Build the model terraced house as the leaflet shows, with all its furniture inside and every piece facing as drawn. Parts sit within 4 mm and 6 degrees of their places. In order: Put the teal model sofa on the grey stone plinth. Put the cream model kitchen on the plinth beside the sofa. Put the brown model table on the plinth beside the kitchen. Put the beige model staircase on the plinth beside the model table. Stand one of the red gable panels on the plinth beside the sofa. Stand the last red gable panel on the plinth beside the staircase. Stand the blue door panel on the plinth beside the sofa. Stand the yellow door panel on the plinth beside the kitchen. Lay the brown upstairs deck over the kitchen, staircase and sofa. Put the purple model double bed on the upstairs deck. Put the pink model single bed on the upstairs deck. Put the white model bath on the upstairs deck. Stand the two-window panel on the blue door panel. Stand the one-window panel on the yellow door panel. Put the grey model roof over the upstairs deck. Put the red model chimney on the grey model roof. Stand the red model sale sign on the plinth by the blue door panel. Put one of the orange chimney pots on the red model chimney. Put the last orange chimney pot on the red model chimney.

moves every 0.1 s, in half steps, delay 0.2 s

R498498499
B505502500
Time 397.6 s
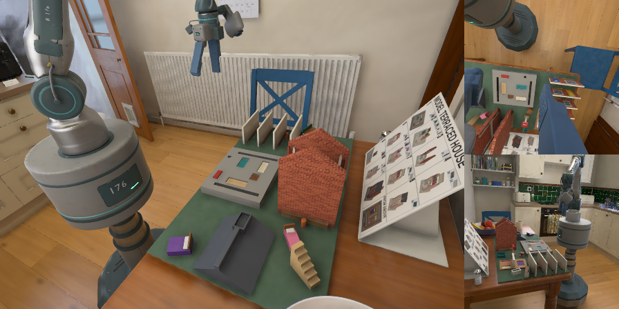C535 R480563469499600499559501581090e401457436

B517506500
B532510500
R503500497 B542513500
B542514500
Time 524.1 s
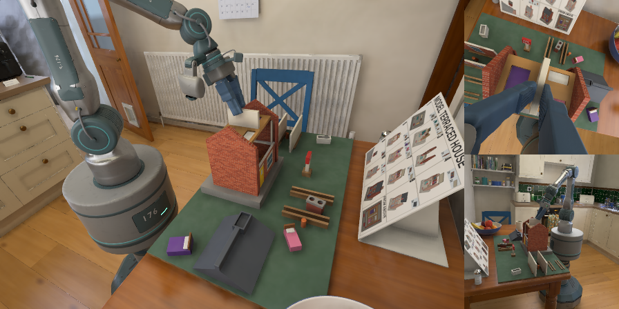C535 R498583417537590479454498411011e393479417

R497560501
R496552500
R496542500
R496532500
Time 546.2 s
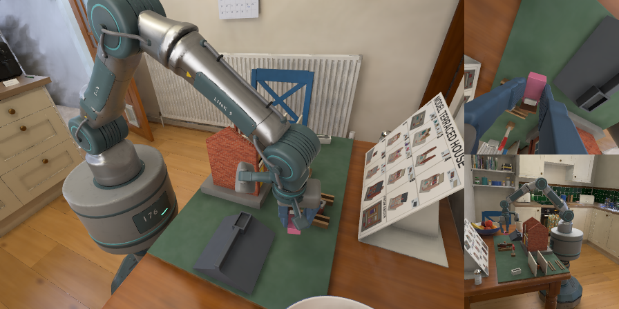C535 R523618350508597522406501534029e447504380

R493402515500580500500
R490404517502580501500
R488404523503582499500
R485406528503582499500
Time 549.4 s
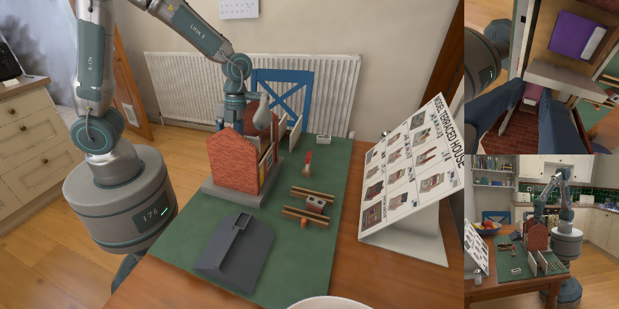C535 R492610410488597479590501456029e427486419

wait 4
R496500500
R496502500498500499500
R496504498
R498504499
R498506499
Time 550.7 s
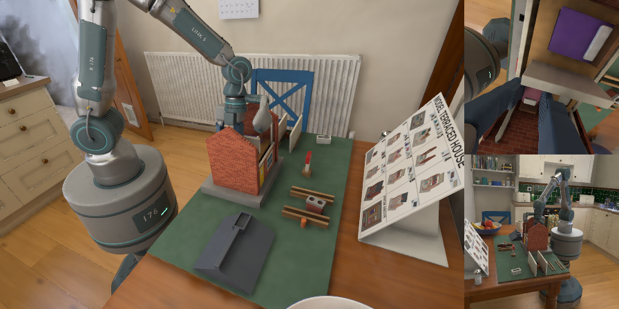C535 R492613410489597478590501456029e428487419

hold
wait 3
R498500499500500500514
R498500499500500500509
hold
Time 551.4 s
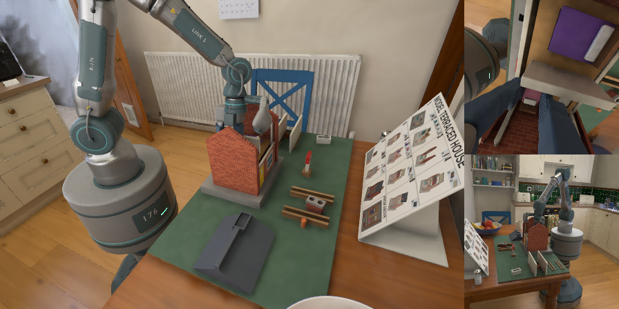C535 R491613410489597479590501456029e428487419

hold
hold
hold
R496492498
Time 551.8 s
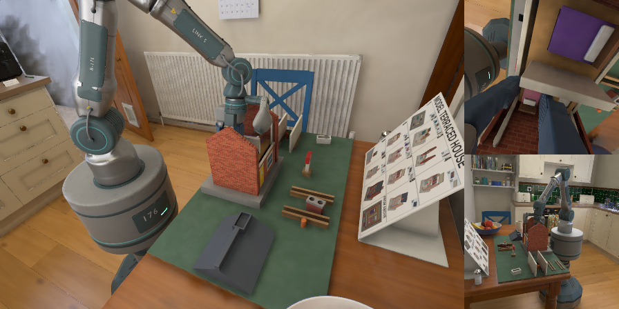C535 R492613410489597479590501456038e428487419

R498482499
R498460499
R499436502500498500500
R503416503500492500500
R512402508500484500500
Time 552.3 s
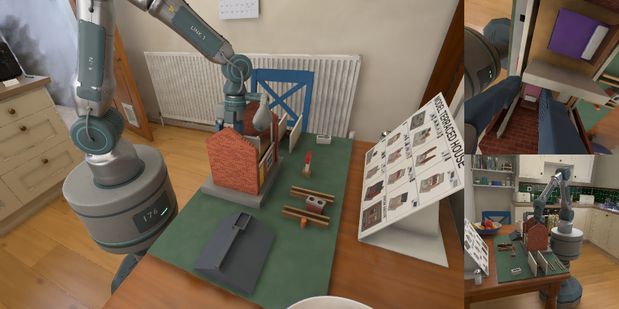C535 R492608410489597479590501456038e424485419

R529400517500474500500
R548408530500466500500
R565424542500462500504
R577442548500462500500
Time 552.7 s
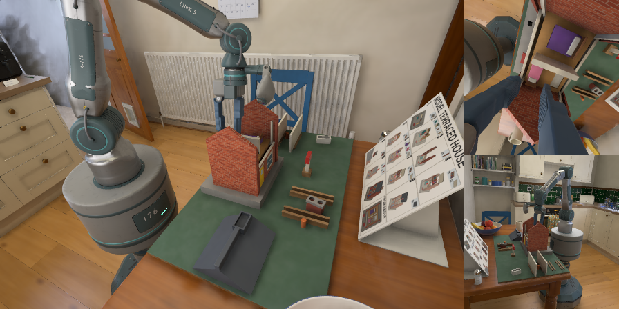C535 R496588413492597477595500469038e417483419

R588460554500462500500
R593474557500462500500
R594486559500462500500
R594492559500462500500
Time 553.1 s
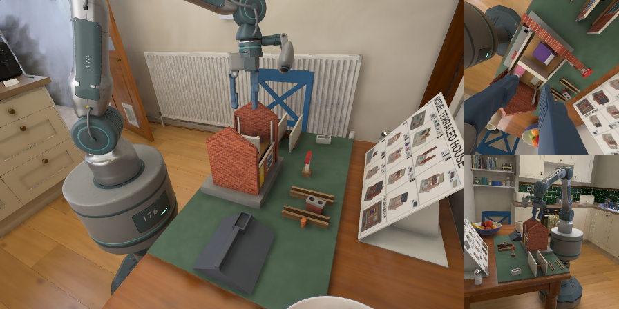C535 R513577423498597476600501496042e427486423

R594496559501462498500
R594498559501462498500
R594500559501462498500
R594500559501462498500
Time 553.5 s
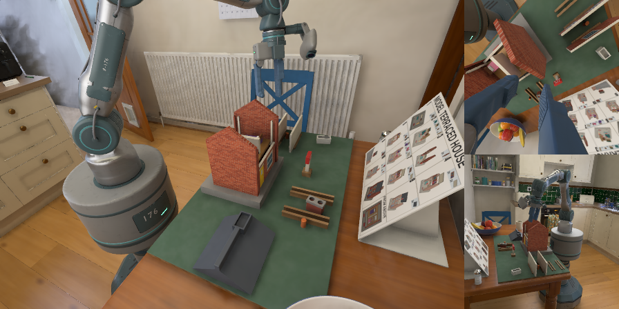C535 R534575436504597476597502524042e442495430

R594504559501462498500
R594510559501460498500
R592522558502460496500
R588536554502462496500
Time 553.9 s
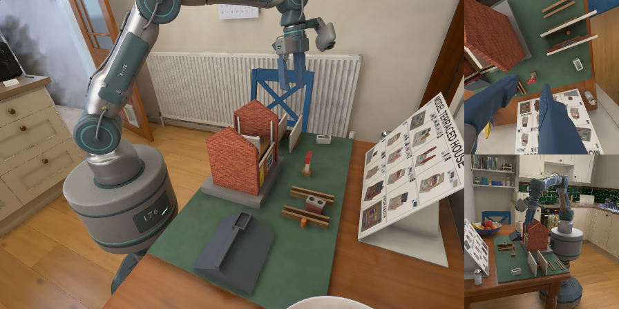C535 R554576449510597478587502550042e458508437

R581552549501462498500
R572570545501462498500
R559584539501462498500
R547592532501462498500
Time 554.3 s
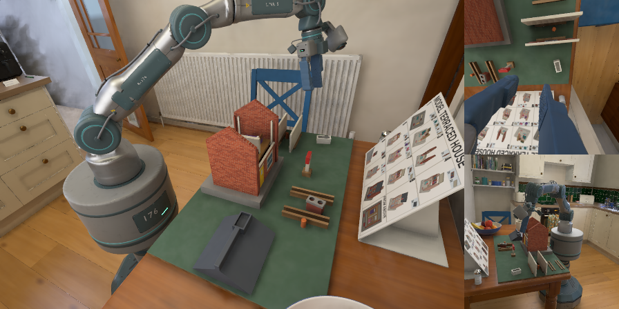C535 R572585460515597482569502572042e473529443

R537600525501462498500
R527606518501462498500
R518602513501464498500
R510594507501468498500
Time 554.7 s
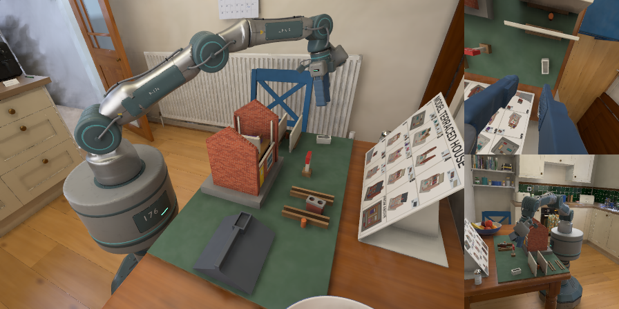C535 R582605467519597487547502588042e479542446

R505582504501476498500
R501566503501484498500
R499550502501490498500
R498536499501494498500
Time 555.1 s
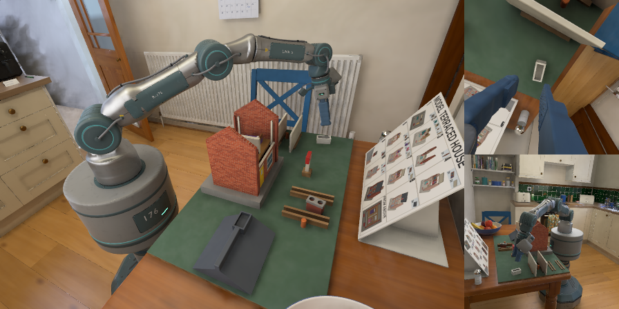C535 R584624469521597492528502596042e481546445

R496524498501496498500
R496514498
R496504500
hold
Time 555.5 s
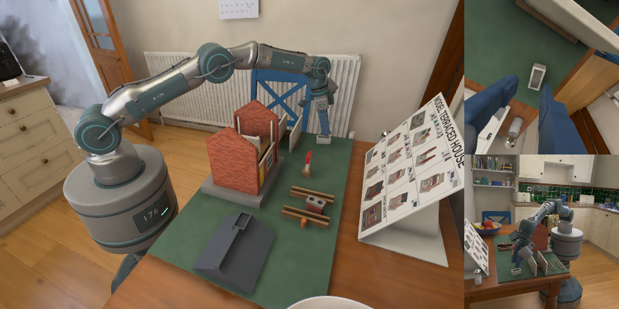C535 R585632469522597493523502597042e481547445

hold
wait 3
R498500499
R498506499
R496516498
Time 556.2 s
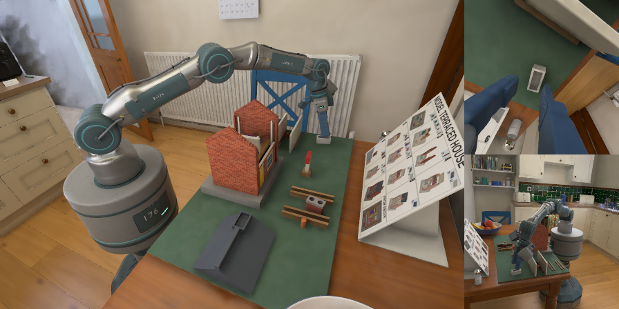C535 R585633469523597493523501597042e481547445

R496524498
R497526497
R497524497
R497516497
